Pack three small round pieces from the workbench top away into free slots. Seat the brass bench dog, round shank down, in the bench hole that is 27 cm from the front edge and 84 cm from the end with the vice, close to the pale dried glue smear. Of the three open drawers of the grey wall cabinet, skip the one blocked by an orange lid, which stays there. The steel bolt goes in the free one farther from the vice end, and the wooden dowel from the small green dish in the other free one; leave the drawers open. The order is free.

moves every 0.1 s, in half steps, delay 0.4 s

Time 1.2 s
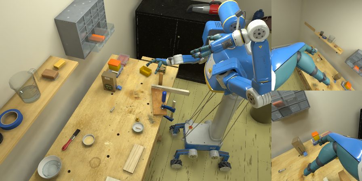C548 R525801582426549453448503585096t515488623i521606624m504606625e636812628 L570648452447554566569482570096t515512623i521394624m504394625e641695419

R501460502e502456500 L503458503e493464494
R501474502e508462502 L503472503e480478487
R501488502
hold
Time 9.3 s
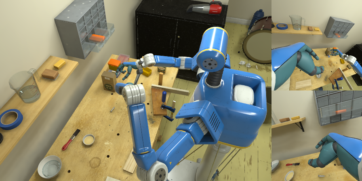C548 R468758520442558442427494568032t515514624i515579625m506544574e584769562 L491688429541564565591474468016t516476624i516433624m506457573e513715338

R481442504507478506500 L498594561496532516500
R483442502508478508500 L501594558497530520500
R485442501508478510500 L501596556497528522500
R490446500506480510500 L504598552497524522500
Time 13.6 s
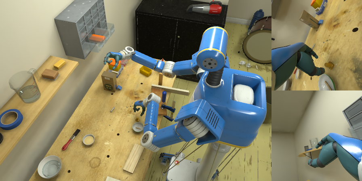C548 R453738522478515404423436508032t515514624i515579625m506544574e556770543 L498833497483596478579500439026t515482625i515424625m506457574e518782408

L496542491t500495500i500506500
L497528493t500495500i500506500
L499514494t500495500i500506500
Lt499495500i500506500
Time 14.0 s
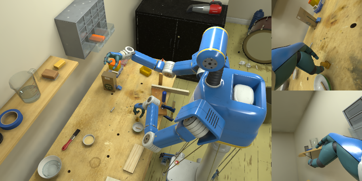C548 R453738522478515404423436508032t515514624i515579625m506544574e556770543 L497842496483596477579500439016t515475625i515430626m506457574e520783408

Lt500495500i501506500
Lt500499499i500502499
L500498498t501493498i501507498m500500499
Lt501487495i502513495m500500497
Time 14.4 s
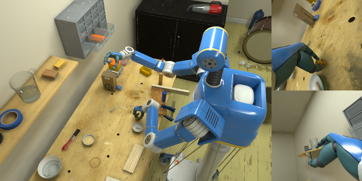C548 R453738522478515404423436508032t515514624i515579625m506544574e556770543 L497847495483596478579500439007t516469625i515437626m506457574e522785407

Lt502483494i503516494
Lm500500497
Lm500500497
Lt501484495i502515495m500500497
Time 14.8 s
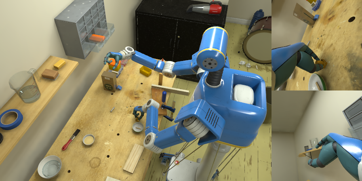C548 R453738522478515404424436508032t515514624i515579625m506544574e556770543 L497847495483596478579500439005t515469624i516439626m506457574e522785407

Lm500500497
hold
Lt502484495m500500497
L502496499
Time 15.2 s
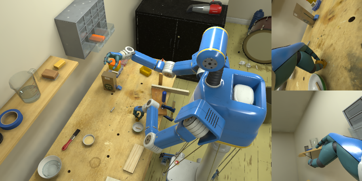C548 R453738522478515404423436508032t515514624i515579625m506544574e556770543 L497847495483596478579500439004t516468624i516440625m506457570e522785407

hold
Lm500500497
L500496498
hold
Lm500499499
R499498494499500498500 L502482499
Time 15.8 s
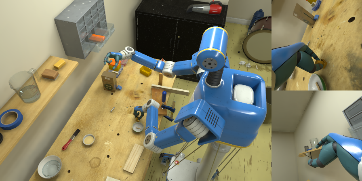C548 R453738522478515404423436508032t515514624i515579625m506544574e556770543 L497847495483596478579500439004t516467624i516440625m506457566e522785407

R497502487497500495500 L502458499e484488496
R496506483496500493500 L499434496508498500500e477484484
R494506482496500493500 L494418492517498498500
R492506480496498491500 L480404489527498498500
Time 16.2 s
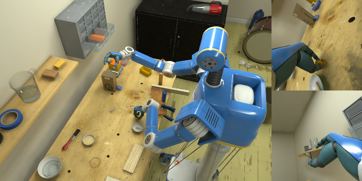C548 R453738522478515404423436508032t515514624i515579625m506544574e556770543 L497847495483596478579500439004t516467624i516440625m506456563e522785408

R491506477496498489500 L467398484533498498500
R491508475496498489500 L454400479538498497500
R491510475494498488500 L443402479538498495500e479478433
R489512475494498488500 L440404478538496495500e480474438
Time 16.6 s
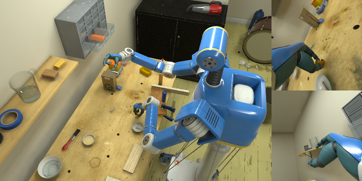C548 R452739520478513403421440510032t515514624i515579625m506544574e556770542 L496836495484597483579503439005t516467624i516440626m506456563e518783404

R489510475494498488500 L437406479538496497500e485476443
R489510475495498486500 L437408479540498497500e490478446
R489510477495498486500 L437408479540498497500e491478449
R491510477494498488500 L439408480540496497500e494478455
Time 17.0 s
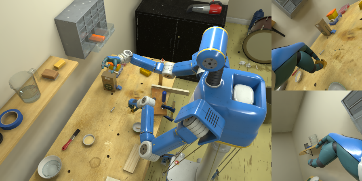C548 R450741515481511402416447510032t515514624i515579625m506544574e555770541 L487816493486599508581516443005t516467624i516440626m506456563e514779390

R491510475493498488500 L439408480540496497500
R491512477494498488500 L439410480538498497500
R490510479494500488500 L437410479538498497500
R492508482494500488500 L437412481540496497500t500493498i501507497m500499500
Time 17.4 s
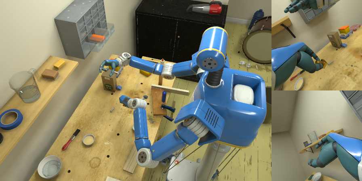C548 R447744511483509402412454511032t515514624i515579625m506544574e554770539 L475799490489594532582527450005t516467624i516440626m506456563e512774379

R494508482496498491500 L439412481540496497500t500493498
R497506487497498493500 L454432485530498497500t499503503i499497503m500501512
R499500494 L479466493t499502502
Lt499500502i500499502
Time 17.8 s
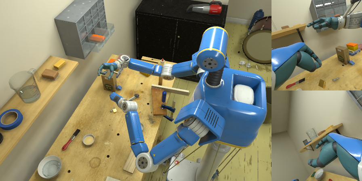C548 R444747506486506401408463511032t515514624i515579625m506544574e553770537 L460778487491580559584538462000t517459622i517448623m506456563e510770372

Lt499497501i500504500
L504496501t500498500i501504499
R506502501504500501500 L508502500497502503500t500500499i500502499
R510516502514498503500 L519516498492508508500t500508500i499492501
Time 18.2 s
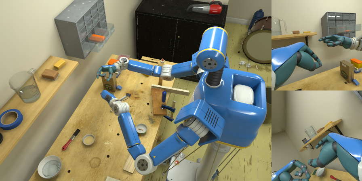C548 R443749503487504401406469511032t515514624i515579625m506544574e552770536 L450764485491567574586543471000t516461624i516446625m506457571e509768369

R516532504523496507500 L531534497484514515500t500518500i499481501
R521544505531496509500 L542544497479518520500t500522500i499477500
R523550505537496511500 L548550499476520523500
R523550505538496511500 L549552499476520525500
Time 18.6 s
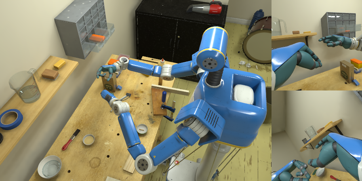C548 R443749503487505401406468511032t515514624i515579625m506544574e552770537 L451764485491567573585543471000t515460625i517448626m506456575e509768369

R523550505539496509500 L549552499476522525500
R523552505539496509500 L549552499476522523500
R523552505538496511500 L549552499476520523500
R524552504537496511500 L549552499476520523500
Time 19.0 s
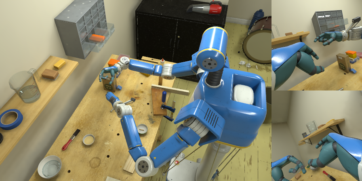C548 R446759504488525404408462501032t515514624i515579625m506544574e554770539 L458774484490576565575549455024t515480625i515426626m506456575e510766365

R524550504537494511500 L550554497474522523500
R524552504539494509500 L550554497474522525500
R524552504539496509500 L549552499476520525500
R524552504537496511500e523502518 L549552499476520523500
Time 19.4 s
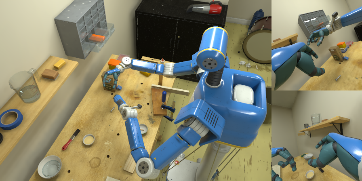C548 R451771506488549414411456487032t515514624i515579625m506544574e558771543 L468785483484583553558551436028t515483624i515423626m506456575e511765362

R524552502537496511500 L550552497476522523500
R524554502537496511500 L550554497476522523500e492496508
R524552502537496511500 L549554499476520523500
R524554502537496509500 L549554499476520523500
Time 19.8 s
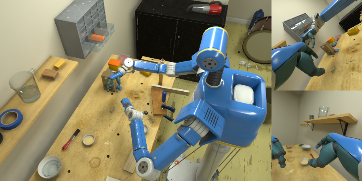C548 R455783507487570430415456472032t515514624i515579625m506544574e562772546 L477797483476588540538547420028t515483624i515423626m506456575e512765361

R522554501539496509500 L548556499474520523500
R522552501537496511500 L546558498474520523500
R522548501535496510500 L540562497474522525500
R518540500529496507500 L531566499476522525500
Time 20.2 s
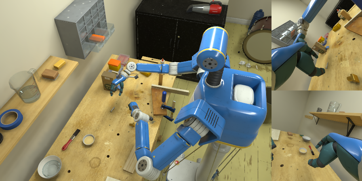C548 R459794509483583447419458460032t515514624i515579625m506544574e568774549 L486808482467589530520538410028t515483624i515423626m506456575e511766363

R515528499519498505500 L516566502476520523500
R506512499510498502500 L501564502478518522500
L491556504481516518500
L489546504487510511500
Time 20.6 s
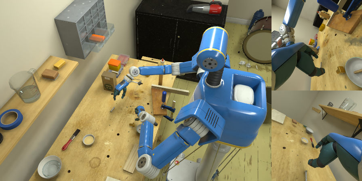C548 R463807510477594473423466446032t515514624i515579625m506544574e573775551 L495822481454587519498520402028t515483624i515423626m506456575e511769367

L491532502492506506500
hold
hold
L502496499
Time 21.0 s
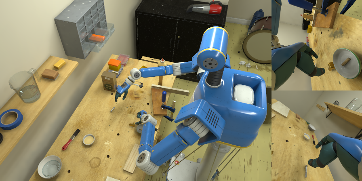C548 R465811511475595481425469442032t515514624i515579625m506544574e574776551 L496835482443581512483503401028t515483624i515423626m506456575e511771373

hold
R502498499
hold
hold
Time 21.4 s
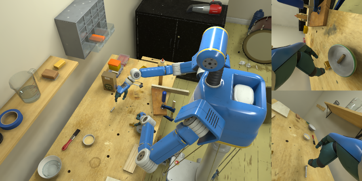C548 R465812511476595481425469442032t515514624i515579625m506544574e574776551 L494840482441580511481499402028t515483624i515423626m506456575e511772375

R504498501 L502498500
hold
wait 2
L494510501501500496500
L487526501499502494500
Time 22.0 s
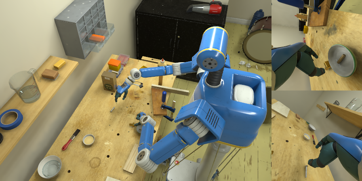C548 R465812511476595481425469442032t515514624i515579625m506544574e574776551 L494840482441580511481500402028t515483624i515423626m506456575e511772375

L485534501
L488534499
L492530498500500498500
R502498499 L496522499e500502510
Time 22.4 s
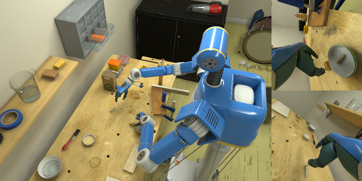C548 R465812511476595481425469442032t515514624i515579625m506544574e574776551 L494840482441580511481500402028t515483624i515423626m506456575e511772376

L498512500
hold
hold
hold
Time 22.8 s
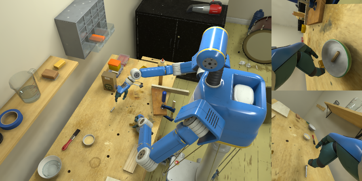C548 R465812511476595481425469442032t515514624i515579625m506544574e574776551 L491848482443582512480500402028t515483624i515423626m506456575e511774378

R502496499 Lt500494500i500506500
hold
Lt500494500
Lt500495500i500506500
Lt500496500i500506500
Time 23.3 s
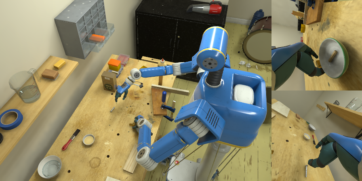C548 R465812511476595481425469442032t515514624i515579625m506544574e574776551 L491850483444582512480500402028t515483624i515423626m506456575e511774379

Lt500496500i500506500
Lt500501500i500506500
L502496499i500506500
Lt500499500i500502500
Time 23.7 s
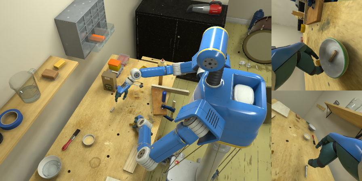C548 R465812511476595481425469442032t515514624i515579625m506544574e574776551 L491850483444582512480500402019t515477624i515430626m506456575e511774379

Lt501491498i501507497m500500498
Lt501483496i502513495m500500497
Lt502480494i503517493
Lm500500497
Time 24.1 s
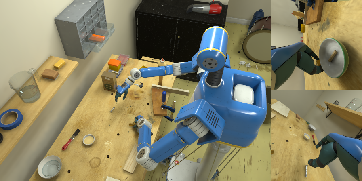C548 R465812511476595481425469442032t515514624i515579625m506544574e574776551 L491850483444582512480500402014t515475625i515436626m506456575e511774379

Lt501482495m500500497
Li502517494m500500497
Lm500500497
hold
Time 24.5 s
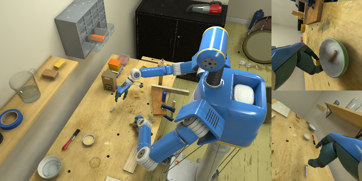C548 R465812511476595481425469442032t515514624i515579625m506544574e574776551 L491850482444582512480500402011t515474624i516438625m506456572e511774379

Lm500500497
hold
Lm500500497
hold
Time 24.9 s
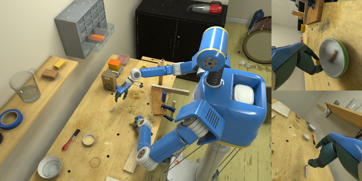C548 R465812511476595481425469442032t515514624i515579625m506544574e574776551 L491850482444582512480500402011t515473624i515438625m507456569e511774379

Lm500500497
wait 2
L502476499
L500454498
L493446494499496496500
L486452491500490490500
